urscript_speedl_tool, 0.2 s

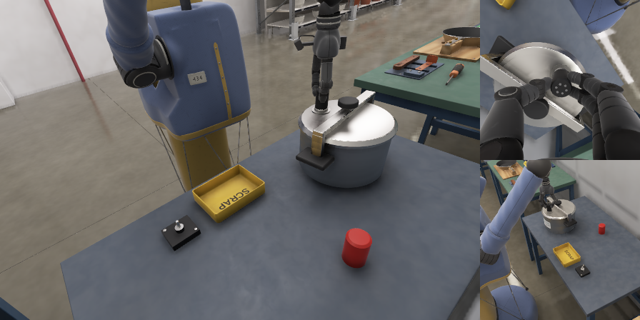R 213 332 757, -1 100 0, 12 0 99, 25, tips 0 -24 175, 15 22 177, -15 25 177. Base. Camera 1322, -6 59 80, 99 10 0

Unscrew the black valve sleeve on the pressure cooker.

speedl(in_tool([-0.006, -0.002, -0.001, 0.00, 0.00, -1.90]), a=5)
rq_move(237)
set_thumb([0.000, 0.000, 0.000])
set_index([0.000, 0.000, 0.000])
set_middle([0.000, 0.000, 0.000])
set_base([0.000, 0.000, 0.00])
